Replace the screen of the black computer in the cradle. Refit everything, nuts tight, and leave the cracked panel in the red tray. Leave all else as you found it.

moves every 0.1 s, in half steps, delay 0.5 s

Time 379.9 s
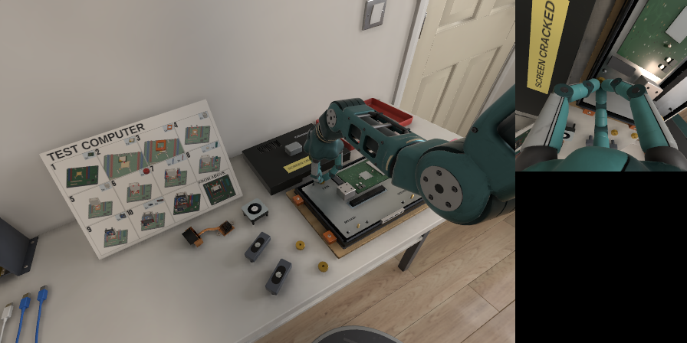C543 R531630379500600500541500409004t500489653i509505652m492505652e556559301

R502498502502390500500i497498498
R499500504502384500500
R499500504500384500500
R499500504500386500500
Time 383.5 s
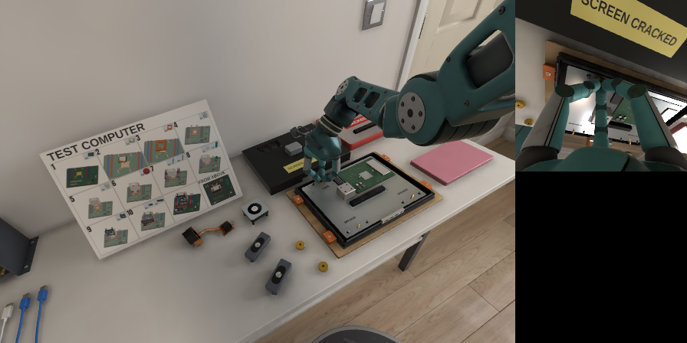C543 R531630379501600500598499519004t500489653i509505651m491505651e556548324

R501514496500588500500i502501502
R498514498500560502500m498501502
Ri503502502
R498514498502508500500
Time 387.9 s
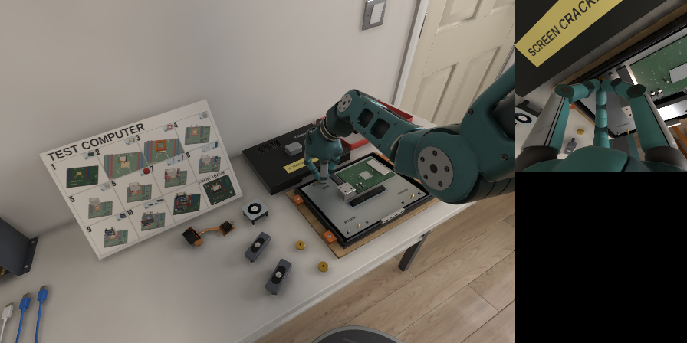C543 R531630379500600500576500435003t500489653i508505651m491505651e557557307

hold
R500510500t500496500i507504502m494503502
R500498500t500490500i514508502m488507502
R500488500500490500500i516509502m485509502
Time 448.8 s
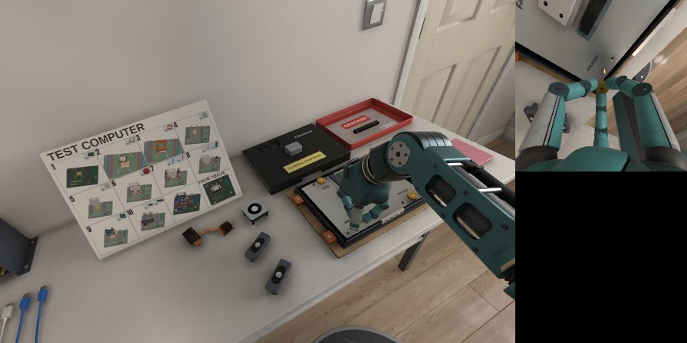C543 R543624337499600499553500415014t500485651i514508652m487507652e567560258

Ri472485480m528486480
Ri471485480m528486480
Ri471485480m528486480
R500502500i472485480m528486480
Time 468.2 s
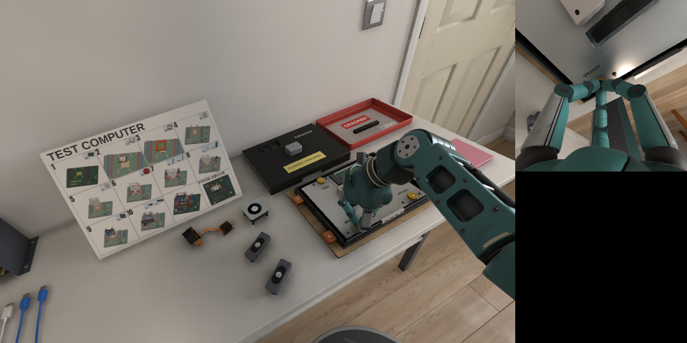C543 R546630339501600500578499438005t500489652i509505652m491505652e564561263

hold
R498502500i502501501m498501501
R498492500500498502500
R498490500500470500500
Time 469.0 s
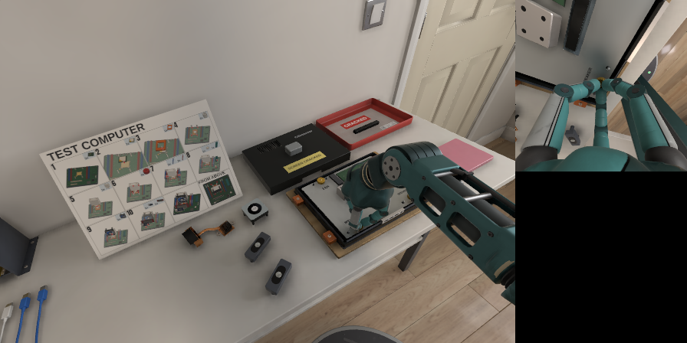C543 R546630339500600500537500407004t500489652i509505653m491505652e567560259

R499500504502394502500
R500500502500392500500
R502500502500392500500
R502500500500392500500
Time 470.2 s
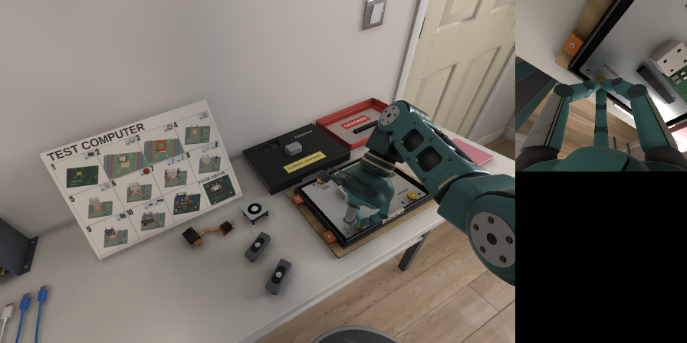C543 R546629339499600500576500565005t500489652i509505652m491505652e563562284

R500512498500610502500t500509496i491495495m509495495
R498510498500610500500t500513493i485492491m515491491
R500510498500610500500
R503508497500606500500t500510495i488493493m511494493
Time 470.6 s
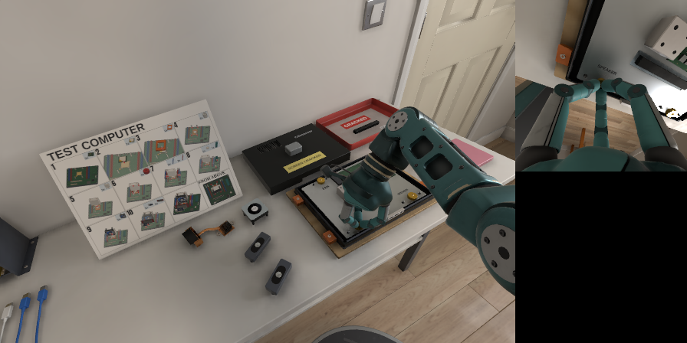C543 R546630339501600500596499529004t500489652i509505651m491505651e563562280

R503508495500594500500t500509495i489494494m510494494
R501508494500584500500i490494494
R499502496500562500500t500508496m509495495
R499490496500532500500i491495495
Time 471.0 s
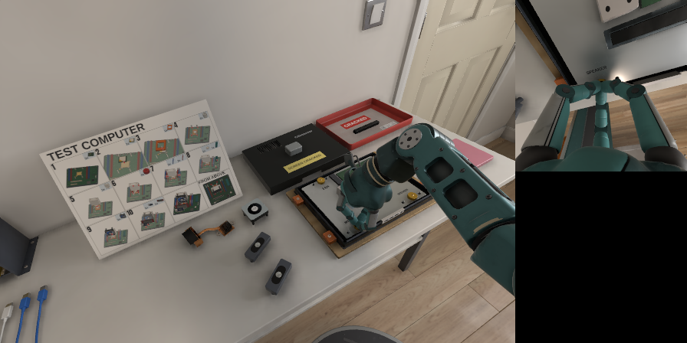C543 R545630339501600500589500454000t500492651i506504650m494504649e563561267

R501486496500494500500t500508496m508495495
R501488496500456500500t500497501i503502502m497502502
R500494500500430502500
R500498502502412502500i503502502m498501502
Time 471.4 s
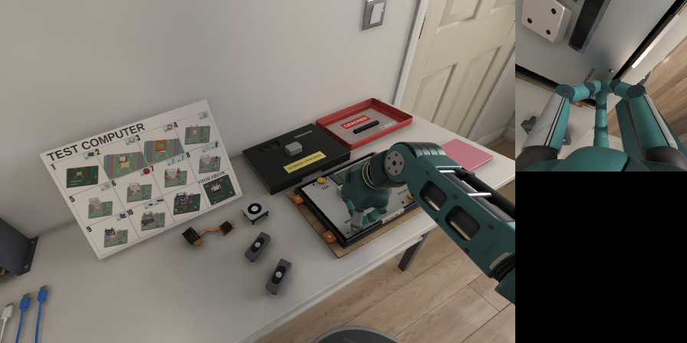C543 R546630339500600500543500410000t500492651i506503650m494504650e566560260

R499500504502400500500
R499500504502394500500
R500500502500392500500
R500500500498392500500
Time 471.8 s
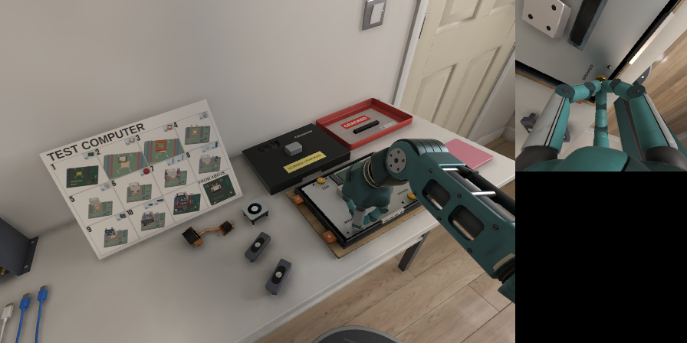C543 R546628338501600499555499416001t500491652i507504651m492504651e567560259

R502500500498394500500
R502500500498394500500
R500502500498396500500
R498510500498428500500
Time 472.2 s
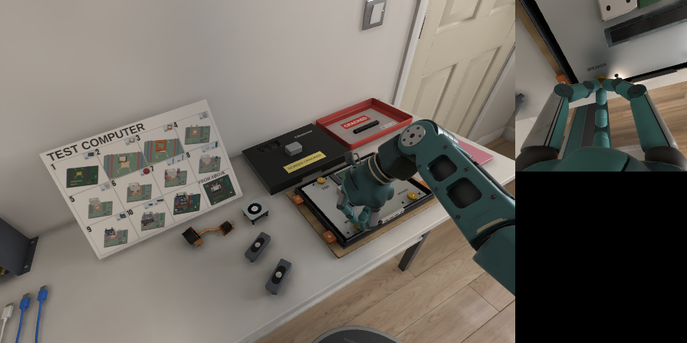C543 R546628338500600500593500464005t500489652i509505652m491505652e563561266

R500520500
R500518500500528500500
R502512500500576500500
R502512498500602500500m499501501
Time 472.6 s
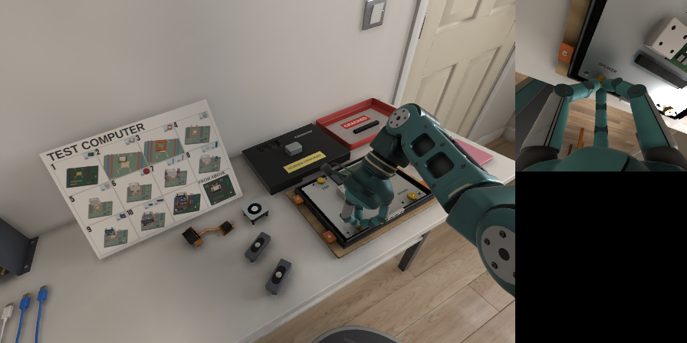C543 R546628338500600501588500548005t500489652i509505652m491505652e563562280

R500512498500610500500
R500512498500612500500i501501502
R500512498500610502500m498501502
R501512496500610502500i502501502
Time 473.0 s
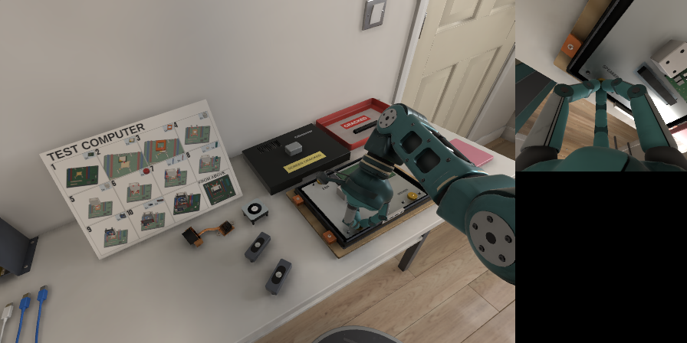C543 R545630339500600501584499554004t500489652i509505651m491505651e563562284

R499512496500610500500
R499512496500600500500i503502502m498501502
R499512496500588502500
R499512496500576502500i504502503m498501503
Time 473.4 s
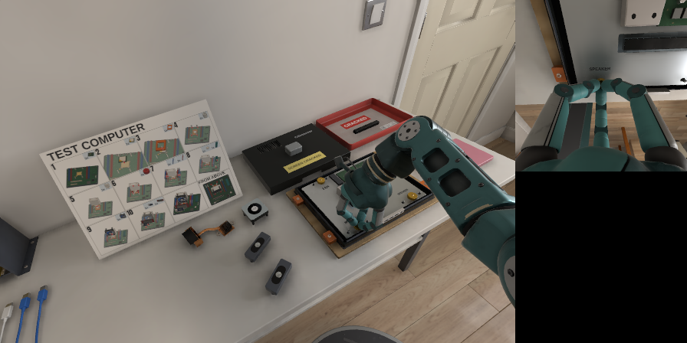C543 R546630339501600500598499481004t500489652i508505651m491505651e563562272

R497512497500548502500
Rm497502503
hold
R498514498500502500500
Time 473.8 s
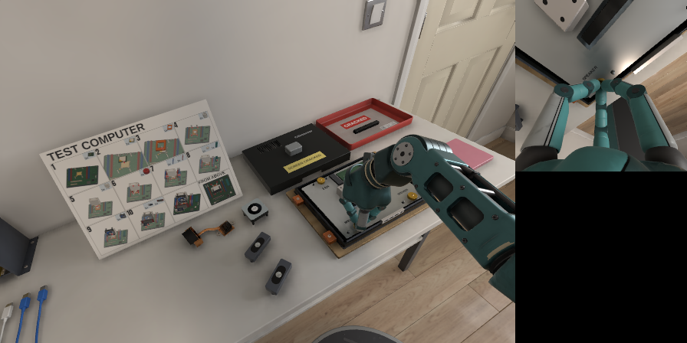C543 R546630339501600500560499420003t500489652i508505652m491505651e565560261

Ri504503503m495503503
hold
R498512498i505503503
R498502498
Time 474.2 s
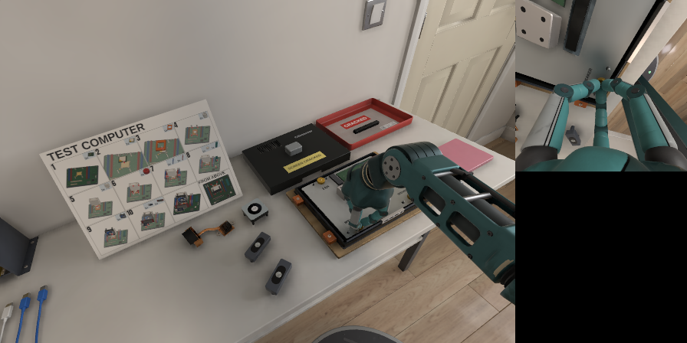C543 R546630339500600500536500407003t500489652i508505652m492504652e567560260

R498492498500496502500m494503503
R498490498500470500500i505503502
R500494500500440500500i501501500m498501500
R500496500500420502500i498499498m502499498
R500498502502406502500i497498498m503498498
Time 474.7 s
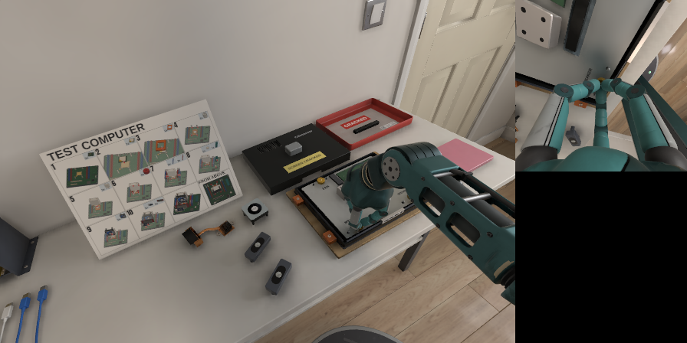C543 R546630339500600500536500407003t500489652i508505652m492504652e567560259

R499500504502396500500
R499500504500394500500i498499499
R500500502500394500500
R502500502500392500500
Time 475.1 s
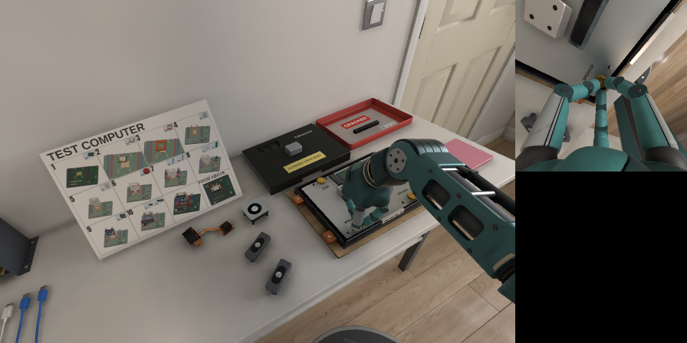C543 R546629338501600499549499413011t500489652i513507655m487507655e566560260

R502500500500392500500
R500500500498394500500
R500504500498410500500
R500516500498448500500
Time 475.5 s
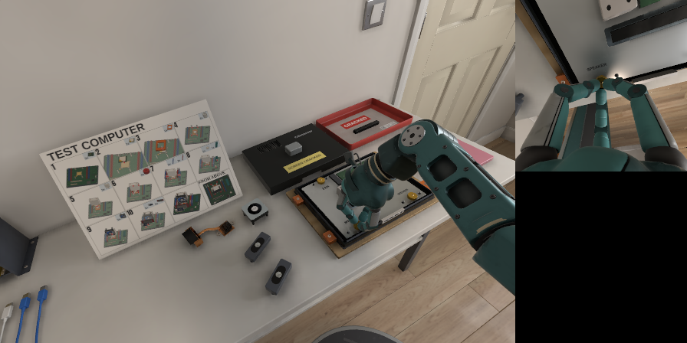C543 R546628338500600500596500473006t500489652i510506653m490506653e563562268

R500522500498500500500
R500514500500554500500
R500512500500592500500
R498512498500606500500m500500501
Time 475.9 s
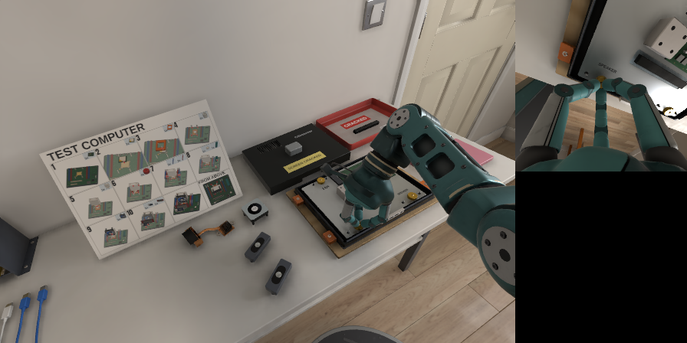C543 R546628338500600501588499548006t500489652i510506652m490506653e563562281

R498512498500610500500i501501501
R498512498500610502500
R498512498500612502500
R498512498500610500500i502501502m500500502
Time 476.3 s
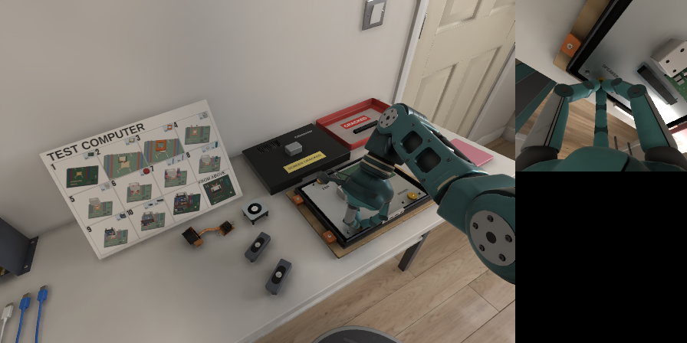C543 R546630339500600501584500554005t500489652i509505652m491505652e563562283

R498512498500606500500
R498512498502594500500
R498514498502584500500m499501502
R498506500502562502500
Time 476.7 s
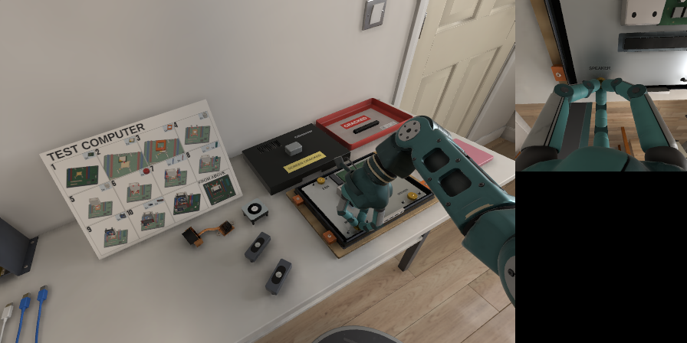C543 R546630339501600500600499491004t500489652i509505652m491505652e563562270

R498494500502532502500m498501502
R500490500500494500500i502501502
R500490502500456500500i501500500m498501500
R500494502502430500500i499500499m500500499
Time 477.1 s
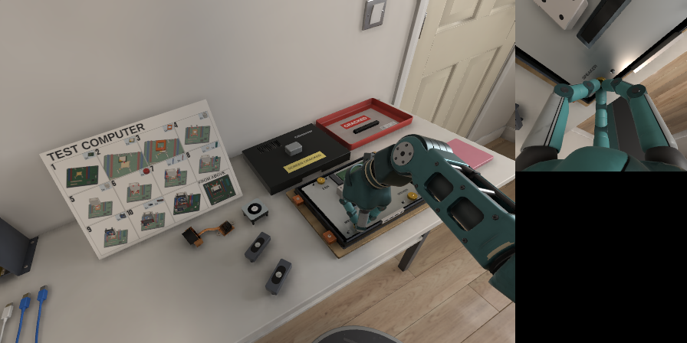C543 R546630338501600499560499420004t500489652i509505652m492505652e565560261

R500498500502412500500
R500500502500400500500
R499500504500394502500
R499500504500392502500
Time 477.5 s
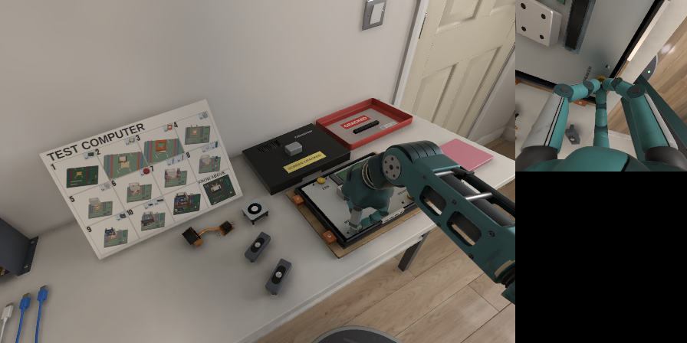C543 R546629338500600499540499408006t500489652i510506654m490506654e567560259

R502500502500392500500
R502500500500392500500
R500500500500392500500
R500500500498396500500
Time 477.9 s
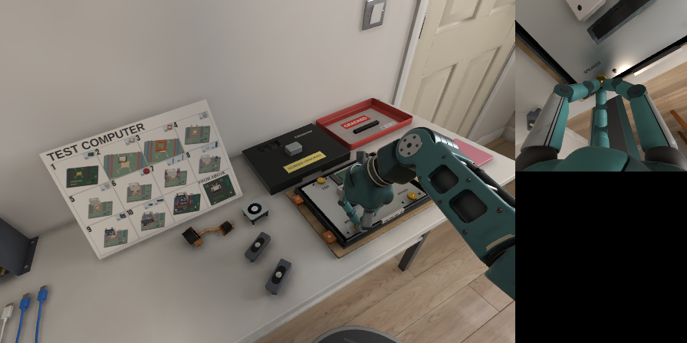C543 R546628338501600500585499447005t500489652i509505653m490505653e564561264

R500510500498430500500
R500522500
R500520500500528500500
R500514500500576500500
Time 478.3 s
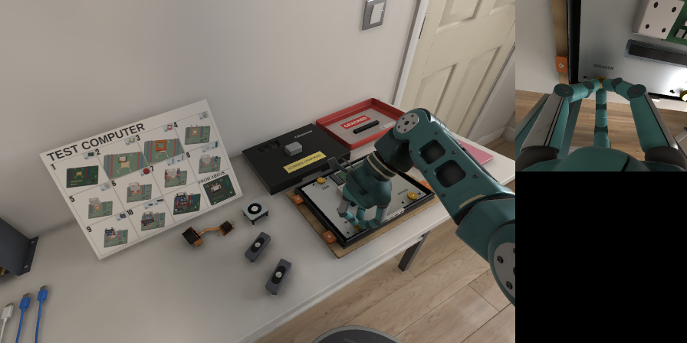C543 R546628339500600501598500521005t500489652i509505653m491505653e563562276

R500512498500602500500
R500512498498610500500
R500512498498610500500
R500512498500610502500
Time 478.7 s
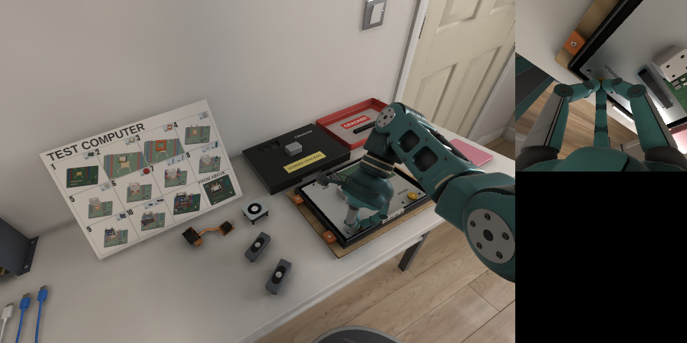C543 R546630339500600500575500566005t500489652i509505652m491505653e563562285

R501512496500610500500
R499512496500610500500i501501501
R499512496500600500500i502501502m499500502
R498512498502588500500
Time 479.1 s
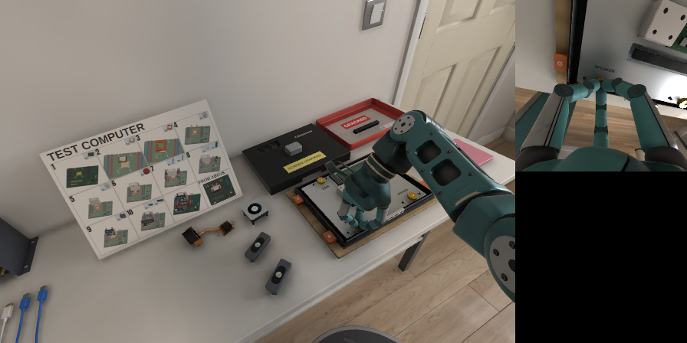C543 R546630339500600500599499510005t500489652i509505652m491505652e563562275

R498512498502576500500
R498512498502548502500
Rm498501502
R498512500i502501502
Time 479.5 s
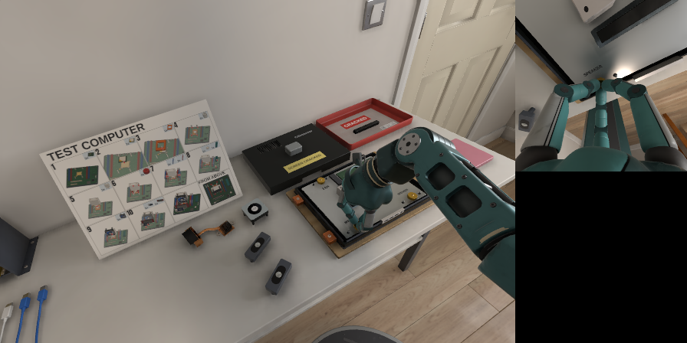C543 R546630339501600499578499437004t500489652i509505652m491505652e564561264

hold
R498510500
R498500500i503502502m497502502
R498490500500496500500
